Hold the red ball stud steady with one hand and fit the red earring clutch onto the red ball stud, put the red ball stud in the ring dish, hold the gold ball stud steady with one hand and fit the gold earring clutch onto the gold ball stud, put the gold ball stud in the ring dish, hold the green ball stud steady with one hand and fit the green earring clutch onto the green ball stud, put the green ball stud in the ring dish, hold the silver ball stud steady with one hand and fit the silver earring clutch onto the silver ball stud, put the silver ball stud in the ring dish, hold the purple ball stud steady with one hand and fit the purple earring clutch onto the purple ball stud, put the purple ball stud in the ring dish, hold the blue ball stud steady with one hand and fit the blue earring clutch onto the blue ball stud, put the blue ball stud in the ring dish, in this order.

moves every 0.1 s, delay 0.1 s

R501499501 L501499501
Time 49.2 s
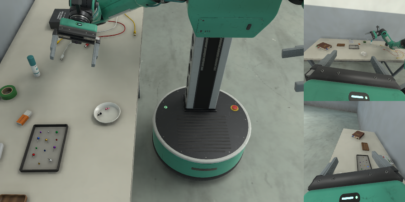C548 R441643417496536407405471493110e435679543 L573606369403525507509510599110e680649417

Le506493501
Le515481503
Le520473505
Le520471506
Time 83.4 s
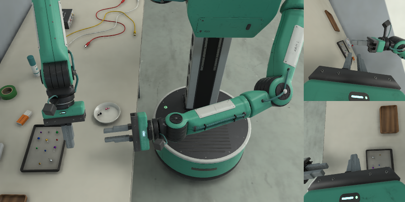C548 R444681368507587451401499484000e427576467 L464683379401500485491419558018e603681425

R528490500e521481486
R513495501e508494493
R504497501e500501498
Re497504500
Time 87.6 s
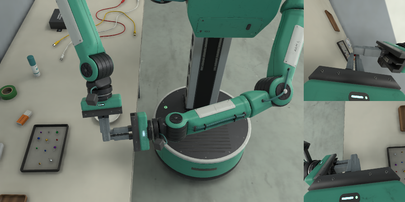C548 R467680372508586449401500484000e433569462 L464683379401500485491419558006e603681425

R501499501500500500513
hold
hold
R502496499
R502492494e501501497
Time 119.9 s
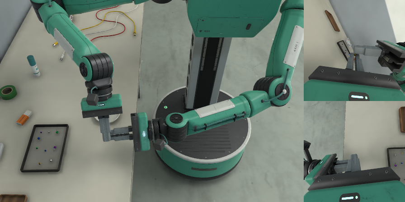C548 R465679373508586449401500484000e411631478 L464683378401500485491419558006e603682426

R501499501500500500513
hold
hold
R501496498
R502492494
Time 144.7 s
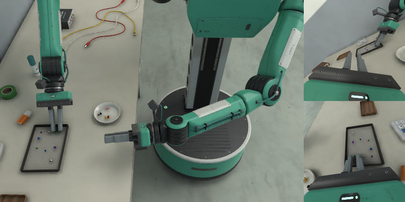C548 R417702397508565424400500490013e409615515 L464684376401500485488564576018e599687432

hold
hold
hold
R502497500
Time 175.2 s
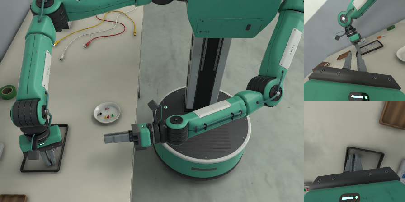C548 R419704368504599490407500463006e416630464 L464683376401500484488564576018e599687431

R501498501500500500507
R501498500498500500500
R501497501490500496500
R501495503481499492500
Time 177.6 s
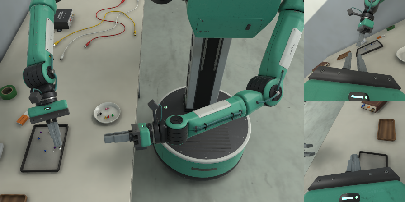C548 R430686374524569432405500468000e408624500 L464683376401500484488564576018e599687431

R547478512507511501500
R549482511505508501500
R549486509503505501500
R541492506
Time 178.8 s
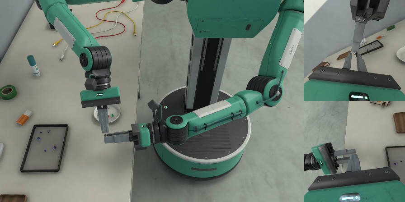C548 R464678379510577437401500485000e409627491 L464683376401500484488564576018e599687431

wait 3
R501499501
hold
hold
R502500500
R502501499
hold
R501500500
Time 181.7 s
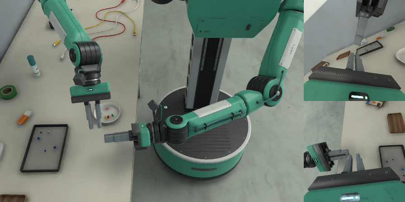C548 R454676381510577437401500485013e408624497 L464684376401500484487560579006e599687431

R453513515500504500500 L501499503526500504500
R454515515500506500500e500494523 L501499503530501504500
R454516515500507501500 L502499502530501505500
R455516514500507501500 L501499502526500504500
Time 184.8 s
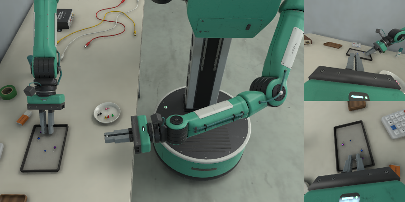C548 R410703395499577436400500502013e409618513 L464684377401500484484500599006e601685429

hold
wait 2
R502499501500500500487
hold
hold
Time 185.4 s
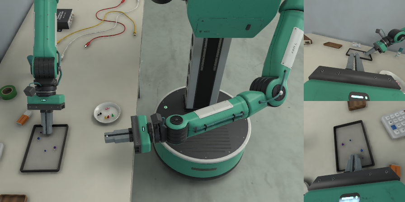C548 R410703395499577436400500502004e409618512 L464684377401500484484500599006e601685429

hold
R502491501
R503477500
R513466496498499500500
R529462490495496500500e500502507
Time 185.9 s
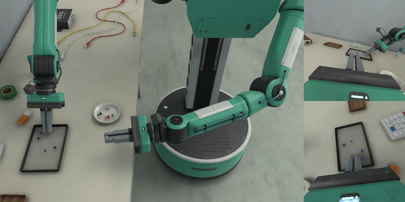C548 R410699395499577436400500502004e409617514 L464684377401500485485500599006e601685429

R541463486492493500500 Le499497498
R546465484490490499500
R549470484489489499500
R550470482488489500500
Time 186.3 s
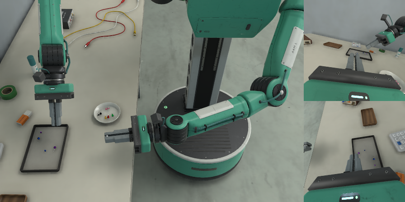C548 R425684390505570429400500493004e409618516 L464684377401500485485500599006e602684428

R552474483489490500500
R553477483490491500500
R546485485493494500500
R535495489
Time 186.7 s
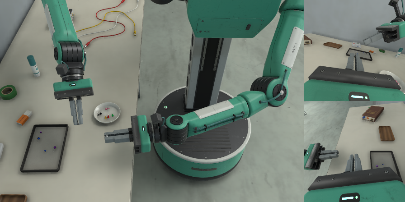C548 R446674382516558420402498479004e408620511 L464684377401500485485500599006e602684428

R521501494
hold
R502499501
hold
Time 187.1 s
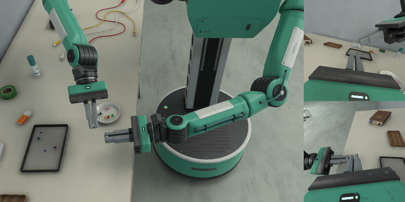C548 R456673379518556419403497477004e408622505 L464684377401500485485500599006e602684428

hold
hold
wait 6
R511499500500499500500
R520498499
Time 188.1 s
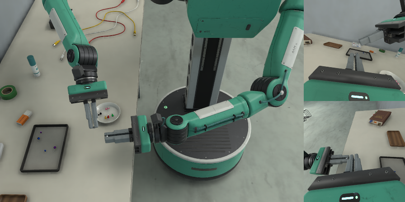C548 R456673379518556419403497477004e408622505 L464684377401500484484500599006e602684428

R522498498
R519499498
R513501499
R507502500
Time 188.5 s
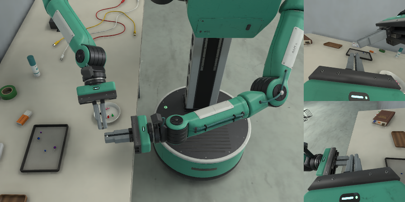C548 R463673378518556419403497476004e408624500 L464684377401500484484500599006e602684428

R502502500
R501502500
hold
hold
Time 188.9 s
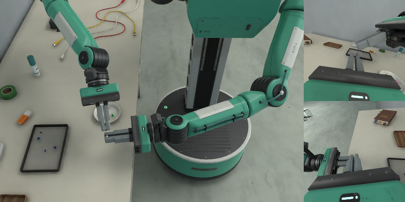C548 R465674377518556419403497476004e408624499 L464684377401500485485500599006e602684428

R501499501
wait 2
R501499500
R500500500
R500501500
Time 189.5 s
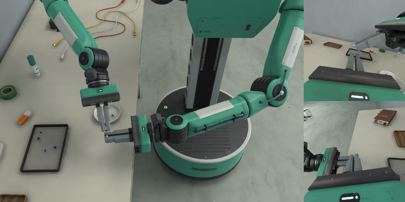C548 R465675377518556419403497476004e408625498 L464684377401500485485500599006e602684428

R501501500
R502501500
R502502500
R501502500
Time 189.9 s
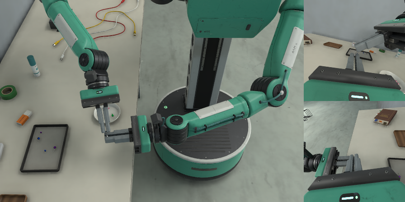C548 R465676377518556419403497476004e408625498 L464684377401500484484500599006e602684428

R501502501
hold
hold
hold
R502501501
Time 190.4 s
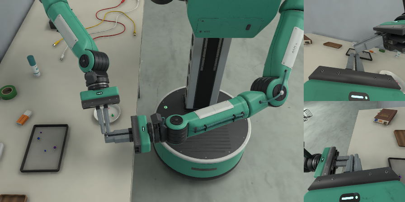C548 R465676376518556419403497476004e408625498 L464684377401500485485500599006e602684428

R502502500
hold
R501502501501500500500
R501502501
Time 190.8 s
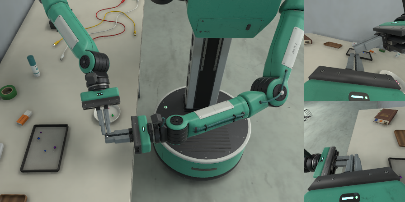C548 R465677376518556419403497476004e408625497 L464684377401500484484500599006e602684428

hold
hold
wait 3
R501498502
hold
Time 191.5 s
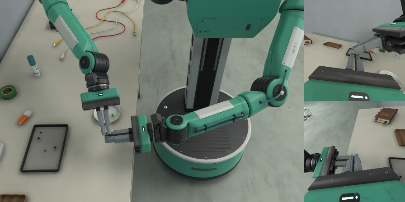C548 R465678376518556419403497476004e408625497 L464684377401500485485500599006e602684428

hold
hold
hold
R501498501
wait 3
L501499501500500500514
L501499501500500500512
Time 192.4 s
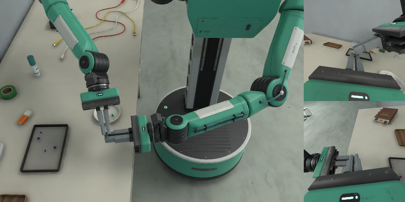C548 R465677376518557420403497476004e408625497 L464684377401500485485500599006e602684428

hold
hold
R499496501
R493493500
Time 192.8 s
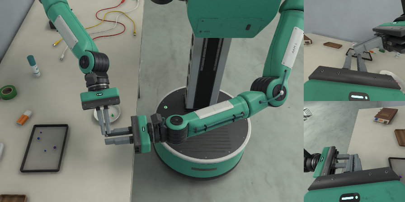C548 R465677376518557420403497476004e408625497 L464684377401500485485500599018e602684428

R489492504
R488493511
R491499523
R497507537
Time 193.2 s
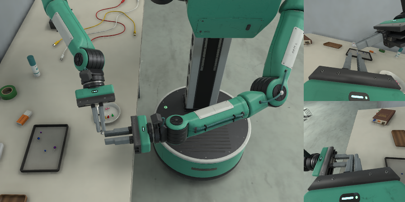C548 R460675378518557420403497476004e408624501 L464684377401500485485500599018e602684428

R501513545501499499500
R503515547
R503517546502499499500
R504518546
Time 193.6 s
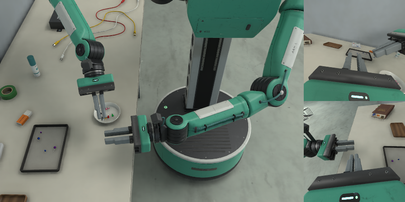C548 R459680395519557420403498475004e409618516 L464684377401500485485500599018e602684428

R503522543e508504534
R503528537501500499500e507517533
R502528526e506523521
R501525513501499500500e503521509 Le499500501
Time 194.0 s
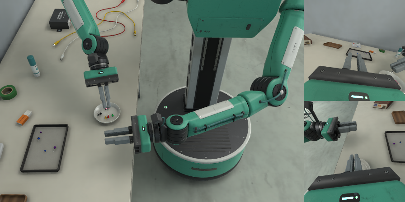C548 R460689412520558421403500475004e412620531 L464684377401500485485500599018e601684428

R501516504e501515502
R501507501e500507497
hold
hold
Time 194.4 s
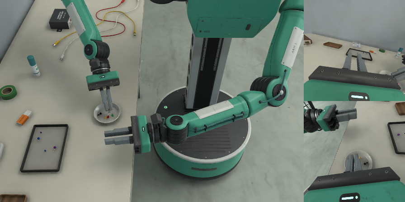C548 R461697415521559422403500474004e413626534 L464684377401500485485500599018e601684428

hold
hold
R501502500
R501505501
R500506501e501510501
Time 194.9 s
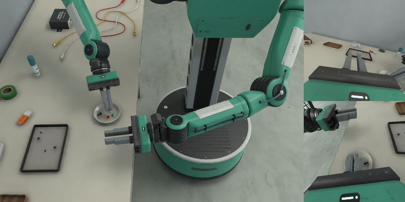C548 R461698415521558422403500474004e413627534 L464684377401500485485500599018e601684428

R500506501
R500505501
R501503501
hold
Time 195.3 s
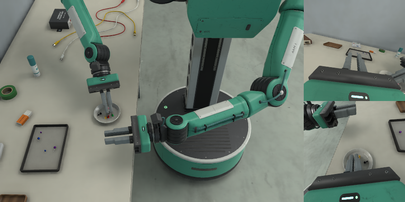C548 R460701416521558422403500474004e414630535 L464684377401500485485500599018e601684428

R501500501
hold
hold
hold
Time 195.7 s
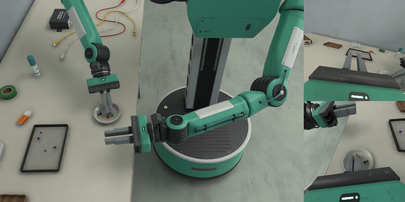C548 R460701416521558422403500474004e414630535 L464684377401500485485500599018e601684428

hold
R501499501500500501514
R501499501500500501511
hold
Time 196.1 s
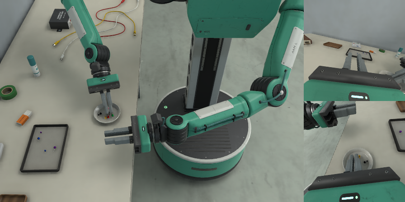C548 R460701416521559422403500474005e414630535 L464684377401500485485500599018e601684428

hold
R501497501
R501492503
R498487502 L501498501502500500500
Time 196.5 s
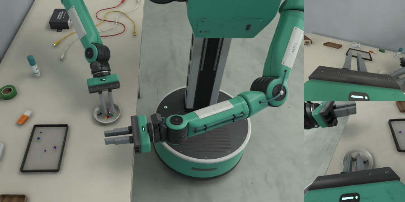C548 R460701416521559422403500474015e414630535 L464684377401500485485500599018e601684428

R493482496500500500497 L501498502509500501500
R485481488502501500500 L501498502517500503500
R474485478507505500500 L501498502524500504500
R466490470513509501500 L501498501529500504500
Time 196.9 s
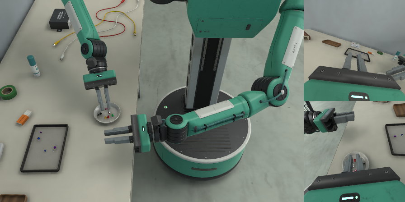C548 R457694414520560422403500475012e413623534 L464684377401500485485487598018e602684427

R463494467518511502500 L501498502531500504500
R463497467522512502500 L501498502532500505500
R463499468523513501500 L501497503531500505500
R463500468524514502500 L500497503529500504500
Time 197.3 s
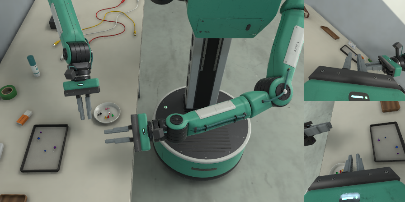C548 R441692400509578438401503489012e409619517 L464684378401500484487445582018e603681425

R463502469523513502500 L500498503522500503500
R464504469521512502500 L501498502514500502500
R465510471517510502500 L502498501506500501500
R470516476512507502500 L501498501
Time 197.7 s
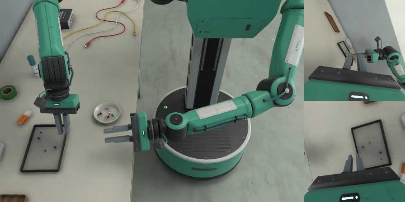C548 R426693387500594466400503508012e408626495 L464683378401500484490420559018e604679423

R482519487
R493516497
R499508501
hold
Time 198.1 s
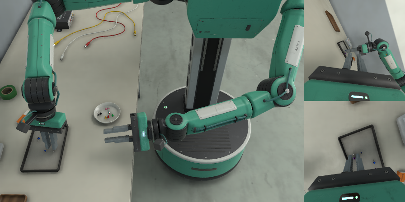C548 R418701380497597476401500514012e410630483 L464683378401500484490419558018e604679423

R501499500500500501500
R500499501
R500499501 L501498501
hold
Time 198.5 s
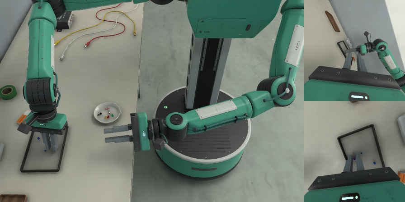C548 R418702380496597476401500514012e410630483 L464683378401500484490419558018e604679423

hold
hold
R502499501
R503500501
R504502501
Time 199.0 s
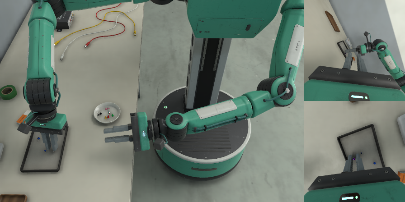C548 R418702380496597476401500514012e410630483 L464683378401500484490419558018e604679423

R503503501e500497496
R502503501e501498496
R501501501
R501502502
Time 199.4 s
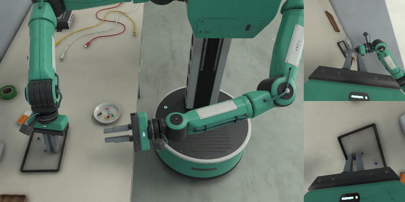C548 R418703380496597476401500514012e410629482 L464683378401500484490419558018e604679423

R501501501
R501501501
R501502501
R501498501
hold
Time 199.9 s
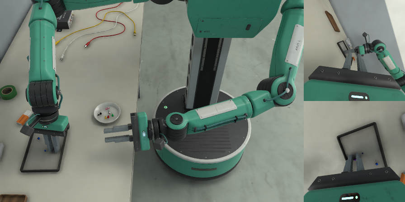C548 R418704380496597476401500514012e410629482 L464683378401500484490419558018e604679423

hold
hold
hold
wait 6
R501499501500500499488
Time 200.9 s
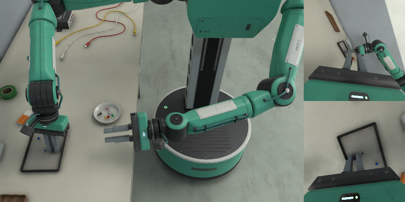C548 R419704380496597476401500514012e410629482 L464683378401500484490419558018e604679423

R501499500498500500500
R500496500488500502500
R500494501478500503500
R500494503473500503500
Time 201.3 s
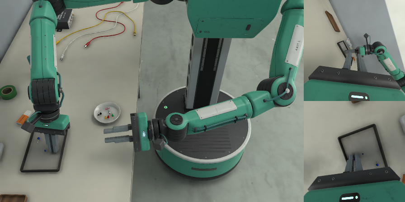C548 R418704379495594466401500515006e409629485 L464683378401500484490419558018e604679423

R501495503473500504500
R502497502475500503500
R502498501478500503500
R503499502483499502500
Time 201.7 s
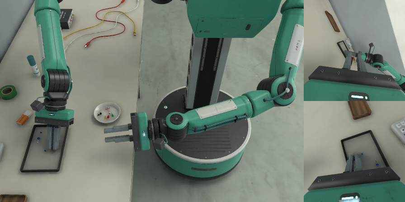C548 R418702380490574434401500515006e408625499 L464683378401500484490419558018e604679423

R503499502490499501500
hold
R501498501
hold
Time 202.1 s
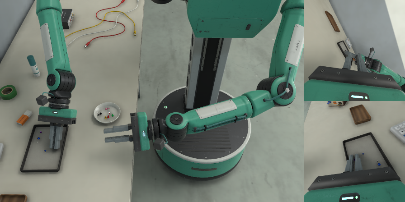C548 R419702380489565425401500514006e408624502 L464683378401500484490419558018e604679423

hold
R501499501500500500514
R501499501500500500507
hold
hold
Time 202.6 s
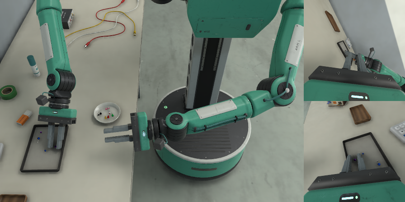C548 R419702380489565425401500514013e408624502 L464683378401500484490419558018e604679423

hold
R499498499506501499500
R499498498514501498500
R500498497519500498500
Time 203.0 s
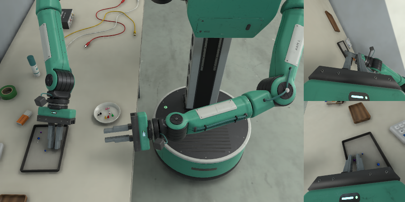C548 R418702380490572432401501515013e408625500 L464683378401500484490419558018e604679423

R500499496523499497500
R500500496526500497500
R501502496528500496500
R502503497526500496500
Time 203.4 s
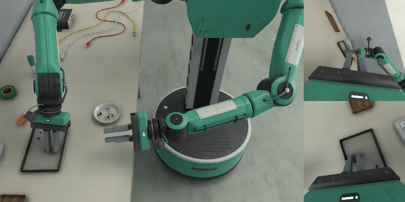C548 R418703378494590458401500515013e409628492 L464683378401500484490419558018e604679423

R502501499516500498500
R501500501506500500500
hold
R500498501
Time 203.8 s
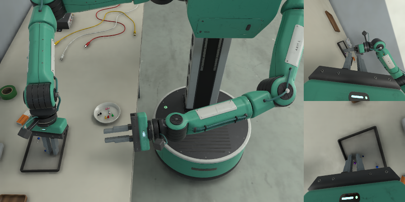C548 R418704377497597476401500514013e410631481 L464683378401500484490419558018e604679423

hold
hold
hold
hold
R504498502500489500500
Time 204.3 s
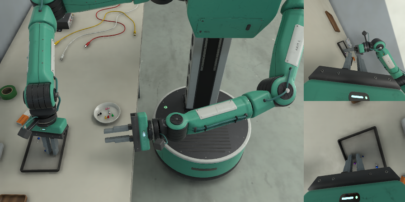C548 R418704377497597476401500514013e411631480 L464683378401500484490419558018e604679423

R506499503500481500500
R505499503500485500500
R502498502500494500487
R501498501
